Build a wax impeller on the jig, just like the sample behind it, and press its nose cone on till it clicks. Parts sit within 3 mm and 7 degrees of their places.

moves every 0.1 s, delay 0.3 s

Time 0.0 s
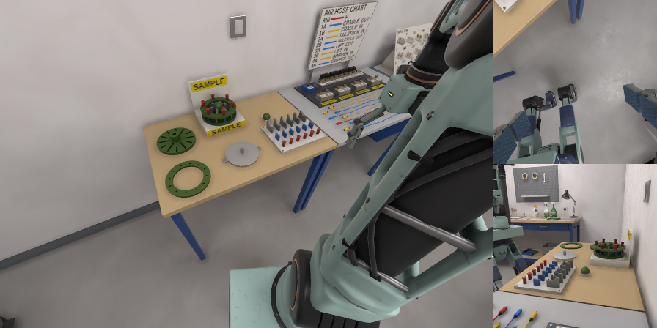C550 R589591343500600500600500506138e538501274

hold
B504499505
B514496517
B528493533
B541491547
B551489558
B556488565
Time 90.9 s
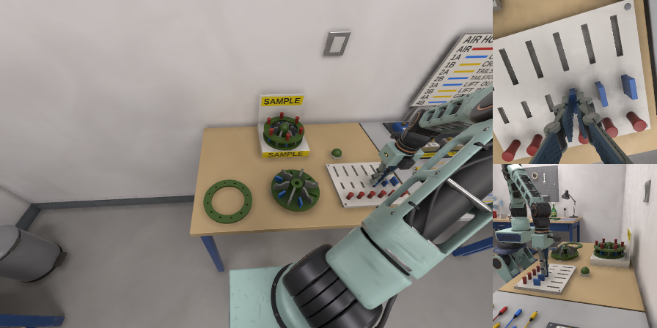C550 R630654358500600500600500504007e590534298

R497465499500497500500
R492460498500493500500
R477465495500487500500
R461474491500482500500
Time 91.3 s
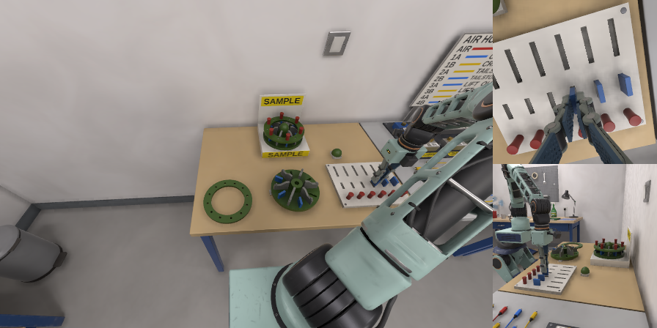C550 R630649358500600501600500504007e589531296

R449486489499478500500
R445494487499475501500e478479483
R443499487499473501500e479482484
R443500486499473501500e478483486
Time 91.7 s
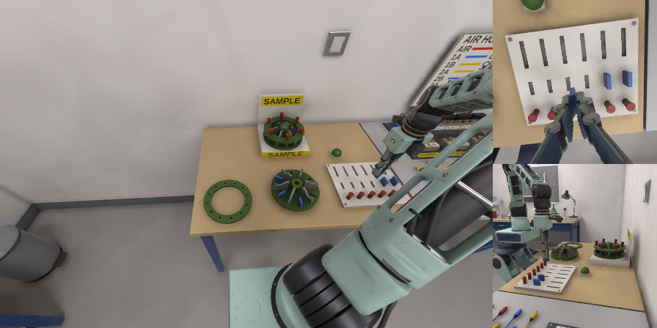C550 R620634356501600502597499523007e580520290

R441500487499473501500e477484488
R442500487500474501500
R445502488500476501500
R449505489499480501500
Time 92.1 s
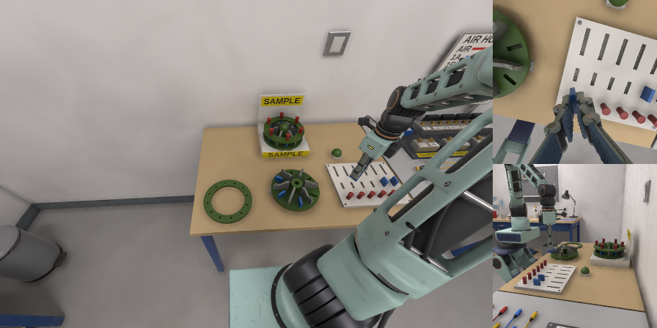C550 R596633351501600501581499558007e569511283

R460509491499485501500
R472513494500489501500
R486520497500494501500
R495525499
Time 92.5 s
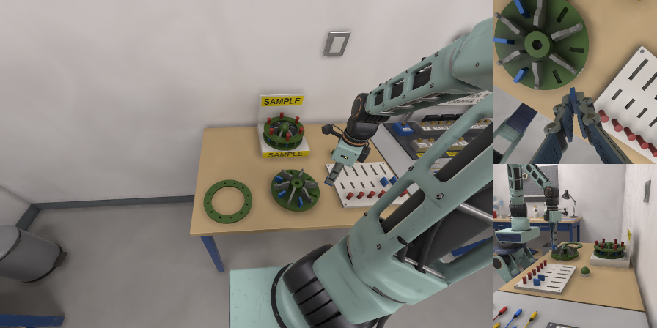C550 R572634346501600501556499583007e559506280

R499523500
R500516500
R500508500
hold
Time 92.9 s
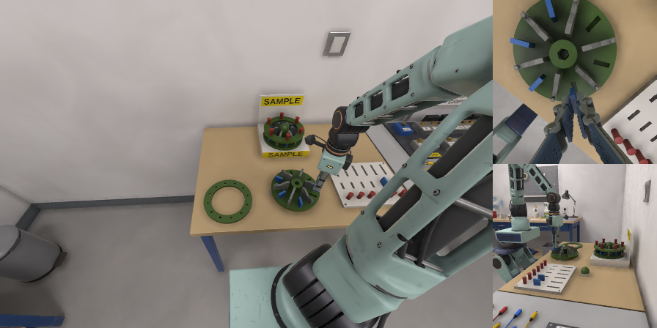C550 R564642344500600500547500588007e561508284

hold
hold
hold
R501500500
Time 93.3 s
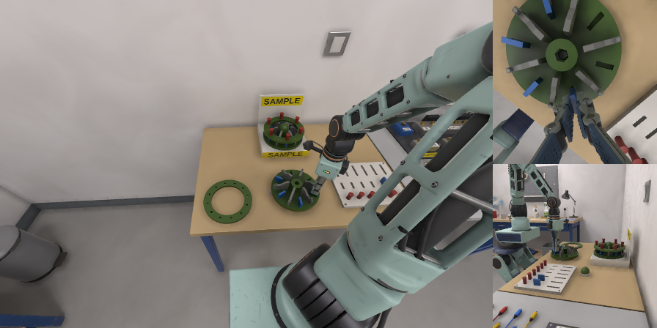C550 R564646344500600501547499588007e563510286

hold
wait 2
R501506500
R501511500
R500512500
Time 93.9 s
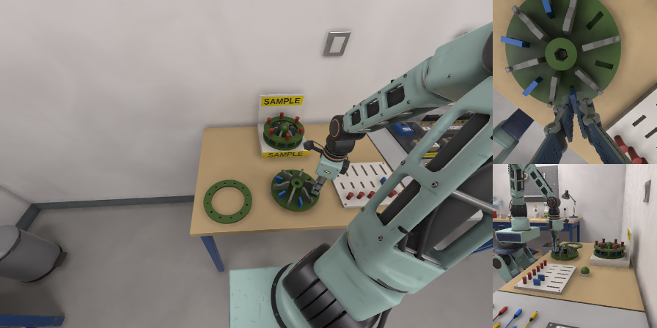C550 R564646344500600501547499588007e563510286

R500510500
R501507500
hold
hold
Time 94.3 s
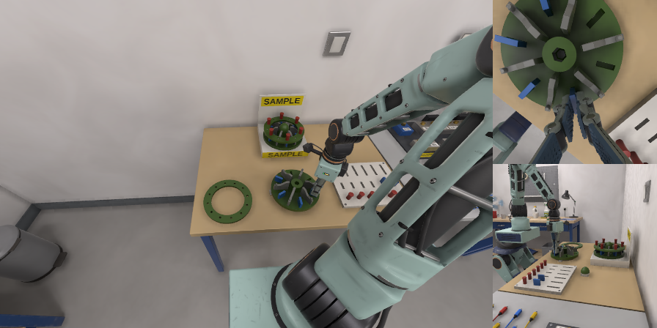C550 R564650344500600501547499588007e564511289

R500501500500500500514
R500501499500500500513
hold
R500499500
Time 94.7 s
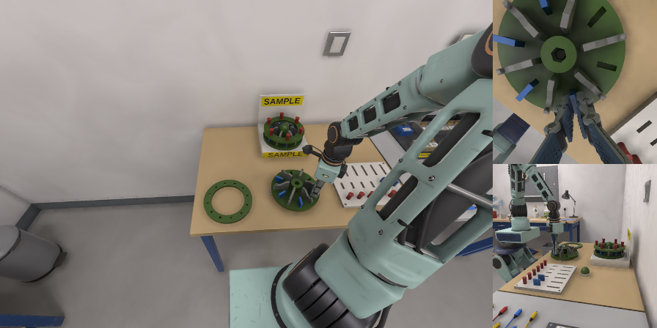C550 R564651344500600501547499588007e565512290

R500493500
R500482500
R500476500
R502476501500501500505
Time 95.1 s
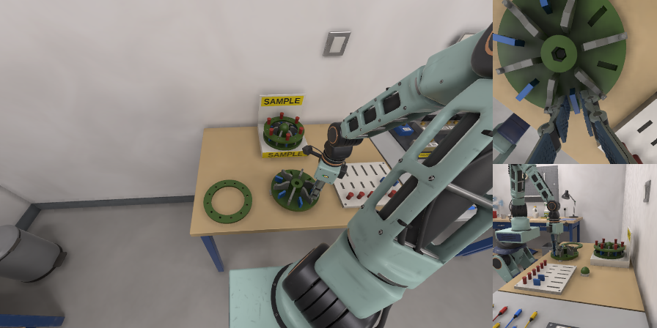C550 R564652344500600501547499588020e565512290

R511481503500504500500
R525486505500508500500e507501492
R540492508500513501497
R550496510500517501500
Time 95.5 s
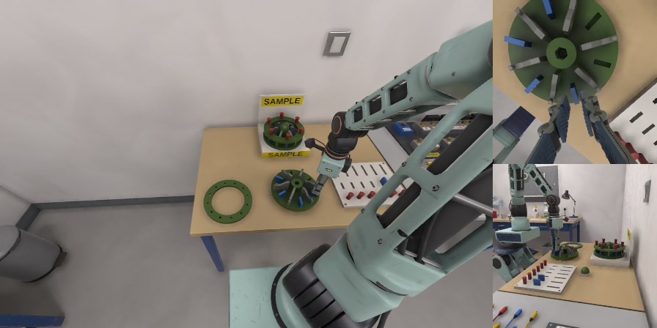C550 R565643344500600501548499588022e561508284

R556498512500521500500
R556500512500522499500
R557500512500524499500
R557500512500525499500
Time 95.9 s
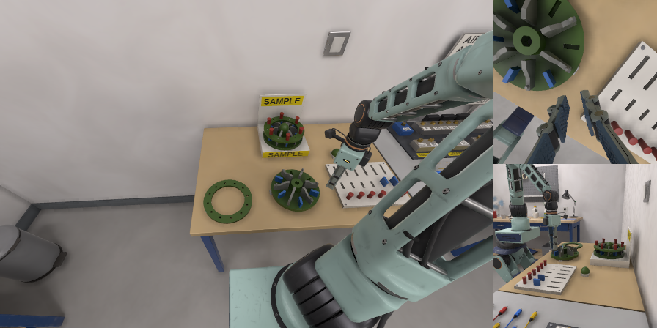C550 R581638347500600501563499578022e566510282

R557500512500524499500
R556501511500523499500
R556502511500522499500
R554504511500521499500
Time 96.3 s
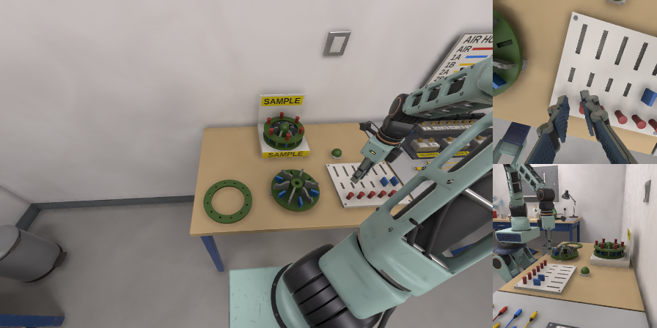C550 R605638352500600501586500551022e576516286

R548508511501518499500e523527512
R538514508501514499500
R524517504500509499500
R511516503500505499500
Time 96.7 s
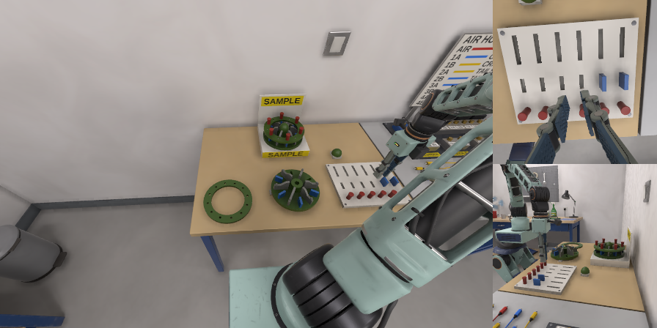C550 R629639356500600500598500520022e586526292

R502511502
hold
hold
hold
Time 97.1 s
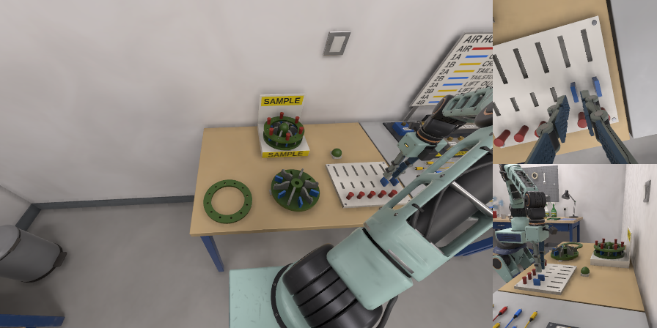C550 R641645359499600500600501505022e593535296

hold
hold
hold
hold
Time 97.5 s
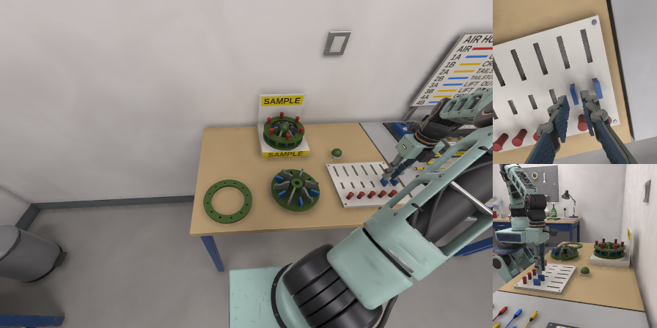C550 R641646359500600500600500505022e593536296

R499510499
R499520499
R500520500
R500514500500500500478
hold
R500502501
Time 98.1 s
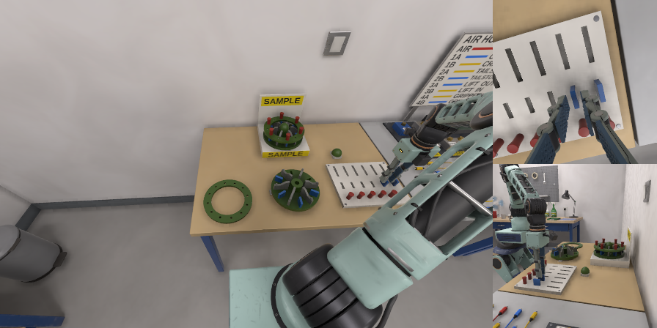C550 R640652358500600500600500505022e593537297

hold
hold
hold
R500498500
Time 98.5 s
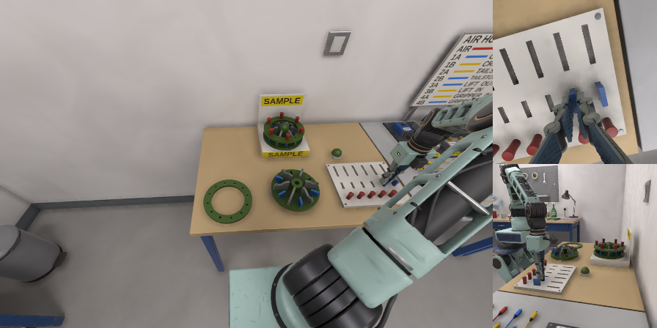C550 R641654359500600500600500505007e594539298

R500489500
R499477500501501500500
R497466500500503500500
R493460500500506500500
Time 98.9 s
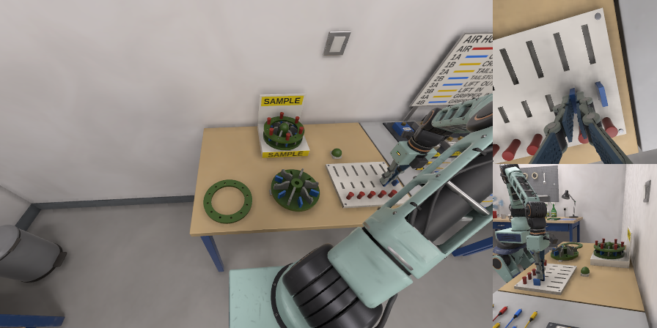C550 R640653359500600500600500505007e594539298

R478465501500510500500
R462474501500515501500
R450484502499519500500
R445493501499521501500e471477498
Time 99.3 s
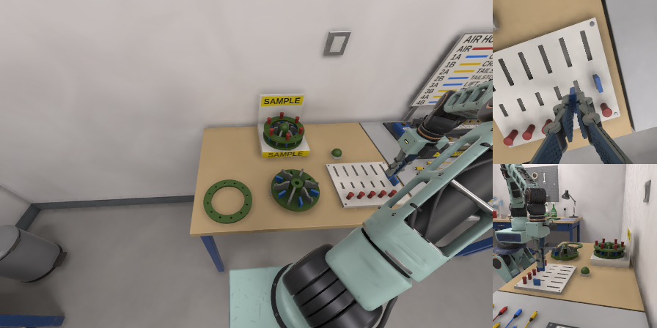C550 R638639359501600501600499498007e590532295

R442498501499523501500e471480498
R443500501500523501500
R443500502500523501500
R442500502500524501500
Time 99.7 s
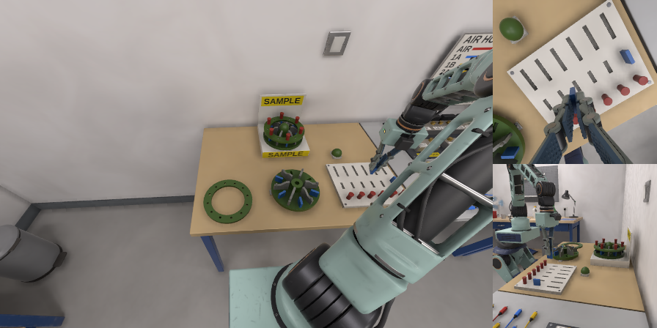C550 R616633360501600501595500469007e577520294

R442500502500524501500
R443500502500522500500
R446502501499520501500
R451505502500517501500
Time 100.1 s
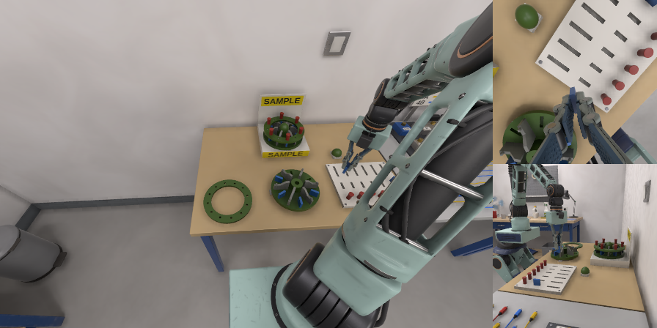C550 R591633361501600501579500438007e563513294

R462509502500513501500
R474513501500509501500
R487520500500505501500
R496525500
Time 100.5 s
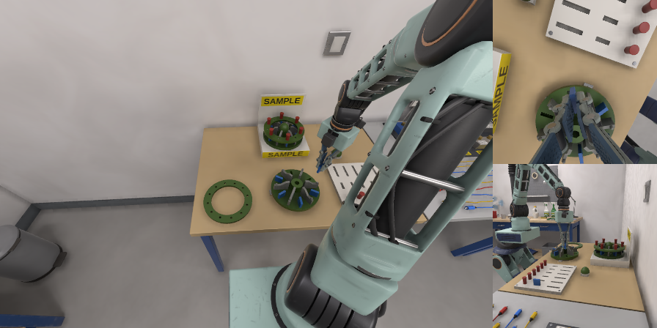C550 R568634362501600501559500419007e552509294

R500522500
R500516500500500500500
R500508500
hold
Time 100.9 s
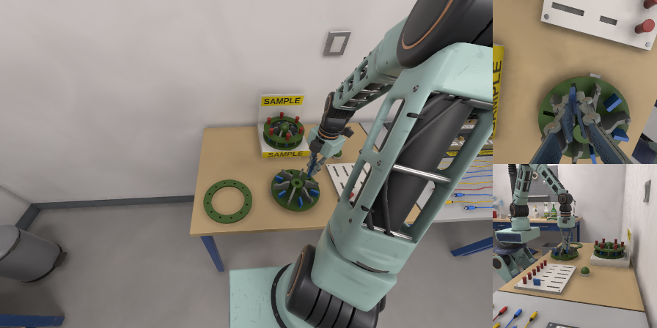C550 R563643362500600500553500415007e551511299

hold
R499504500
R499509499
R499511499e505504505
R500508500
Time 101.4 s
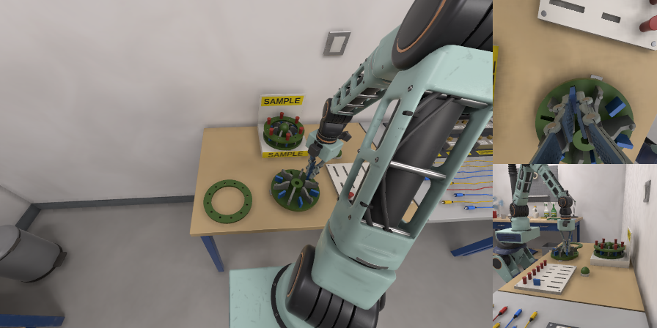C550 R563646362500600501553501415007e552513302

R500505500
hold
hold
hold
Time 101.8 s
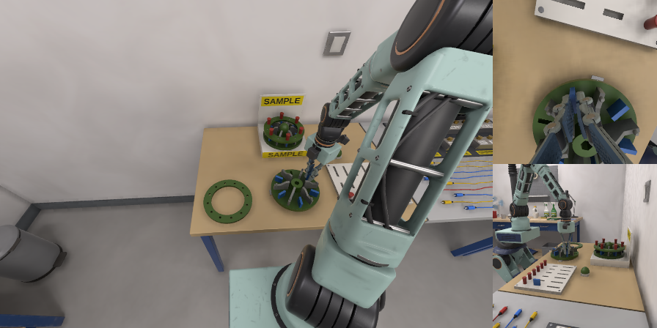C550 R563650362500600501553500415007e553514304

R500500500500500500514
R500500500500500500513
hold
hold
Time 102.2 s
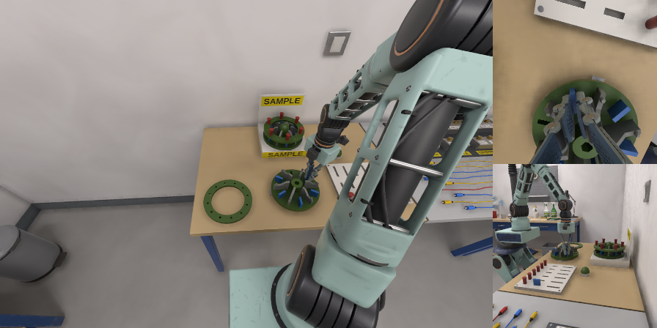C550 R563651362500600501553501415007e553515304

hold
hold
R500493500
R500481500
R502475500500500500505
